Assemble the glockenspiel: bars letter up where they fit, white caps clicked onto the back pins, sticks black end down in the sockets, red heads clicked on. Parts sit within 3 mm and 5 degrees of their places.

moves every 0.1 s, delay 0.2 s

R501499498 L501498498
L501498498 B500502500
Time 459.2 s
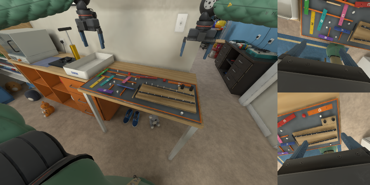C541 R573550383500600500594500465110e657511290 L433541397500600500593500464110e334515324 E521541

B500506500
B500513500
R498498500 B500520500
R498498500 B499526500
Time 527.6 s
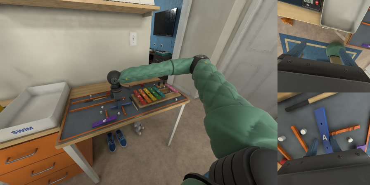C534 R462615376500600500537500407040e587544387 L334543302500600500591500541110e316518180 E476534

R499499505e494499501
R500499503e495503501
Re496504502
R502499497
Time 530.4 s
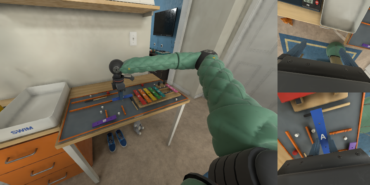C534 R470599381500600500546500411027e596537384 L334543302500600500591500541110e316518180 E476534

R555499520500469499500e545508479
R553499518500469499500e543509478
R551499518500469499500e539511478
R551500518500469500500e536511477
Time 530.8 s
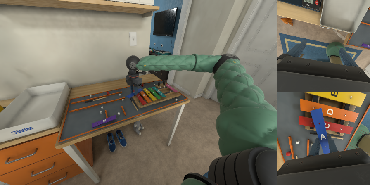C534 R492598390500600500579500438027e618541374 L334543302500600500591500541110e315518180 E476534

R551500518500470500500e535510476
R553500519500469500500e535509474
R554499520500469499500
R556499521500470499500
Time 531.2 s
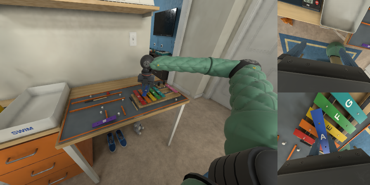C534 R513598398500600500598500479027e635545364 L334543302500600500591500541110e315518180 E476534

R557500521500472500500
R554502519500475500500
R544505515501481500500
R530508510501487499500e511504488
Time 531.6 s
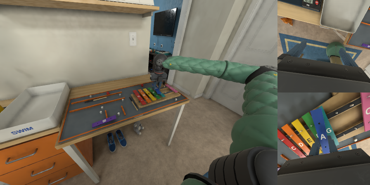C534 R536598407500600500598500521027e649549351 L334543302500600500591500541110e315518180 E476534

R516506506500493499500e505500495
hold
hold
hold
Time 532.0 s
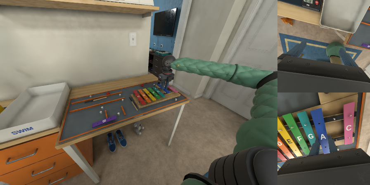C534 R549601412500600500591500541027e656552344 L334543302500600500591500541110e315518180 E476534

hold
hold
hold
R499498498
hold
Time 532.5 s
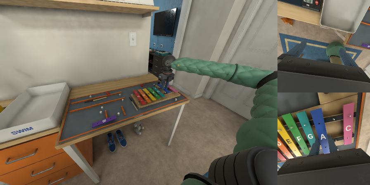C534 R549601412500600500591500541027e656551344 L334543302500600500591500541110e315518180 E476534

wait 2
R500499499
R500500500
R500502500
R500503499
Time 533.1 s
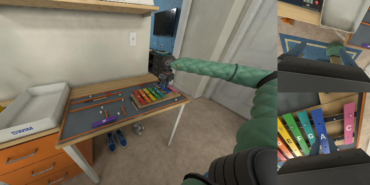C534 R549601412500600500591500541027e656551344 L334543302500600500591500541110e315518180 E476534

R500504499
R500504499
R500504499
R501504499
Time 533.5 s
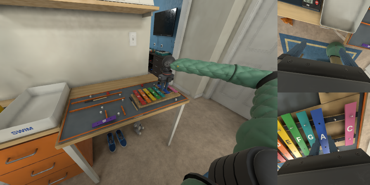C534 R549603412500600500591500541027e656552344 L334543302500600500591500541110e315518180 E476534

R501505499
R500505499
R500503499
hold
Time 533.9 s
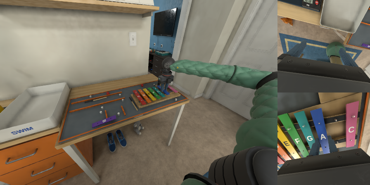C534 R549606412500600500591500541027e656552344 L334543302500600500591500541110e315518180 E476534

hold
hold
R500499499500500500510
R500499499500500500506
hold
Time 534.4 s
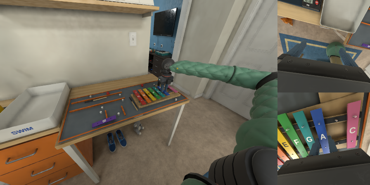C534 R549607412500600500591500541027e656553344 L334543302500600500591500541110e315518180 E476534

hold
R501494499
R501487499
R494483495500502500500
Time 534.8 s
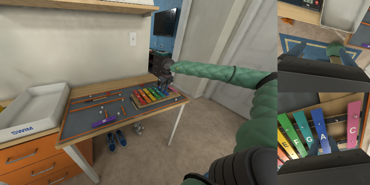C534 R549607412500600500591500541033e656553344 L334543302500600500591500541110e315518180 E476534

R481483486501506500500
R466486476501512500500
R455492468501517501500e479492522
R448498464501520501505e475491526
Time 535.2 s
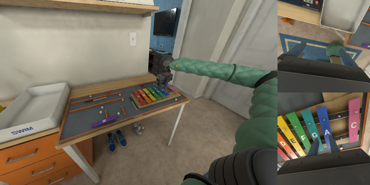C534 R544601408500600501594500535033e654552346 L334543302500600500591500541110e315518180 E476534

R447500463502523500500e469491530
R445500461502525500500e464491533
R446499462502526501500e461490533
R446500461502528501500e453489535
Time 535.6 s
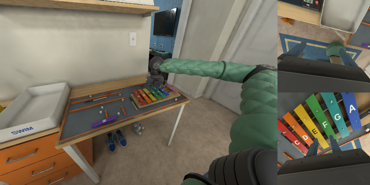C534 R522600394501600503600499505038e645548355 L334543302500600500591500541110e315518180 E476534

R446500462502529500500e449488536
R446501462502529500500e443489536
R447500462502528500500e439489534
R447500461502528500500e433489532
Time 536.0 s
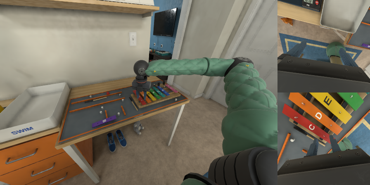C534 R500600378503600506594500466038e627543369 L334543302500600500591500541110e315518180 E476534

R448500462501528499500e430489529
R448500462501527499500e428491526
R448500462501525499500e424491521
R448501462501523499500e424492517
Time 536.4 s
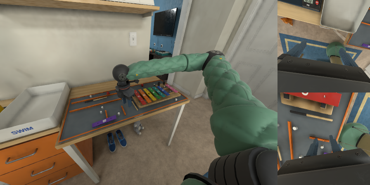C534 R477601362507600507573500431038e600537382 L334543302500600500591500541110e316518180 E476534

R448501463501521500500e425493512
R455504467501518500500e435497508
R467508474501513500500e448501504
R480508484500508500500
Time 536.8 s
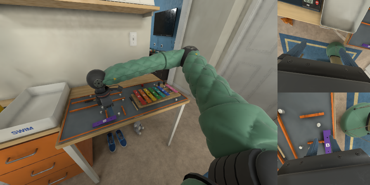C534 R456602346511599506547500412038e569533389 L334543302500600500591500541110e316518180 E476534

R492504493
hold
hold
hold
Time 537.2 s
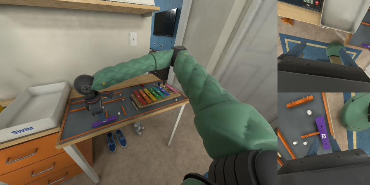C534 R448605340512599505538500407038e555533390 L335543302500600500591500541110e316518180 E476534

hold
hold
R502499500
hold
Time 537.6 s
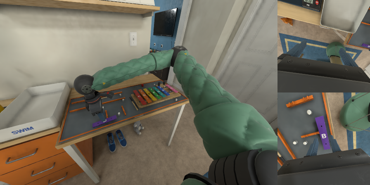C534 R448605340511599505538500408038e555533390 L334543302500600500591500541110e316518180 E476534

hold
R501498500
hold
R501500500
R502508499
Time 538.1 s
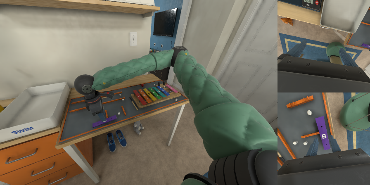C534 R448605341511599505538500408038e555533390 L334543302500600500591500541110e316518180 E476534

R502515499
R502516499
R501513500
R501510500
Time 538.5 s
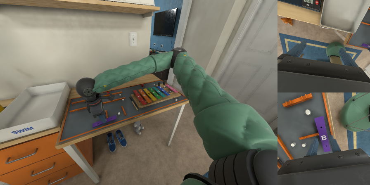C534 R448609341511599505538500408038e555535390 L334543302500600500591500541110e316518180 E476534

R501507499
hold
hold
R501499500500500500462
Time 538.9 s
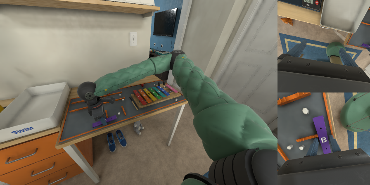C534 R448614340512599505538500408038e555538391 L334543302500600500591500541110e316518180 E476534

hold
hold
hold
hold
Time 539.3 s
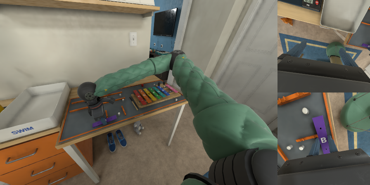C534 R448614341512599505538500408027e555538391 L334543302500600500591500541110e316518180 E476534

hold
R501491499
R503483500
R510475506500496501500
R521473514500492501500
R536477524500487501500e548493495
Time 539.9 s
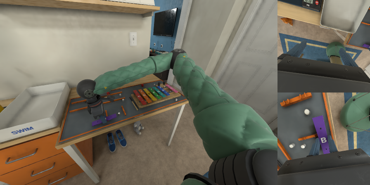C534 R449609341511599505539500408027e555537391 L335543302500600500591500541110e316518180 E476534

R548486532499484501500e562500492
R554493537499481501500e571509489
R555496538499479501500e570513485
R554497538499478501500e569512481
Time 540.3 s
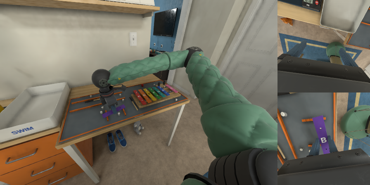C534 R464602352508599506556500417027e575534388 L335543302500600500591500541110e316518180 E476534

R554497537499477500500e566513478
R555497538499475500500e564512474
R554497538499474501500
R554496537499474501500
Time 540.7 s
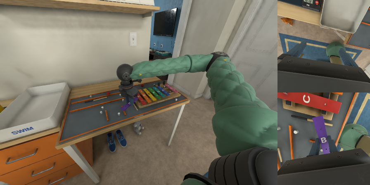C534 R487601368505600506580500440027e605538380 L334543302500600500591500541110e316518180 E476534

R555497537498474500500
R554497537498475500500e543511470
R554497537499475500500e541508469
R554497537499475500500e535508471
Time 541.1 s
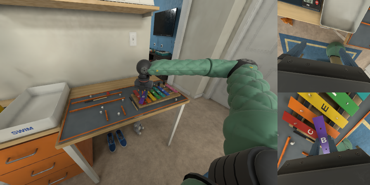C534 R509600384501600505597500474027e631544367 L334543302500600500591500541110e315518180 E476534

R554498536498476500500e529510474
R555497538498477500500e525509476
R555497537499479499500e522507478
R553497536500481499500e517507482
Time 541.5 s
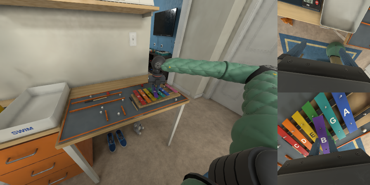C534 R531600400499600502600501509027e647548353 L334543302500600500591500541110e315518180 E476534

R550499534500483499500e512505486
R541504528499486499500
R529507519500491499500
R515504510500495500500
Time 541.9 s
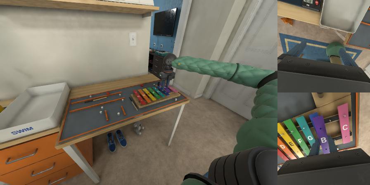C534 R552599415499600500594500535027e656551344 L334543302500600500591500541110e315518180 E476534

R505500503
hold
hold
hold
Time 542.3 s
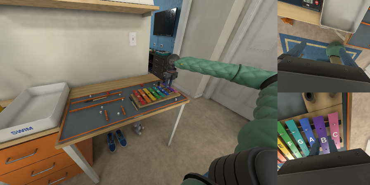C534 R558601419500600500591501541027e658552341 L334543302500600500591500541110e315518180 E476534

hold
R499499498
R498498498
hold
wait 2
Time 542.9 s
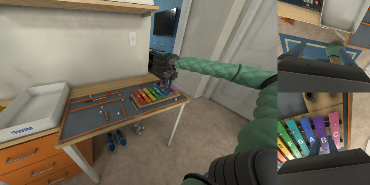C534 R558601419500600500591500541027e658552342 L334543302500600500591500541110e315518180 E476534

R500500499
R500502499
R500503500500501500500
R500503500
R500503499
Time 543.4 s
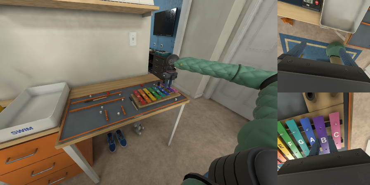C534 R558602419500600500591500541027e658552342 L334543302500600500591500541110e315518180 E476534

R501504499
R501504499
R500504499
R500504499
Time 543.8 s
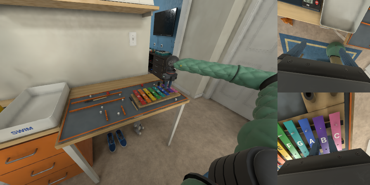C534 R558604419500600500592501540027e658553342 L334543302500600500591500541110e315518180 E476534

R500505499
R500504499
hold
hold
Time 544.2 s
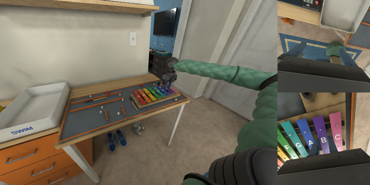C534 R558607419500600500592500540027e658553342 L334543302500600500591500541110e315518180 E476534

R500498499
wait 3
R500499499500500500510
R500499499500500500506
hold
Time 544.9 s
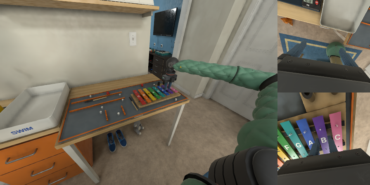C534 R558607419500600500592501540027e658553342 L334543302500600500591500541110e315518180 E476534

hold
R500497499
R500494499
R500489499
R500483499
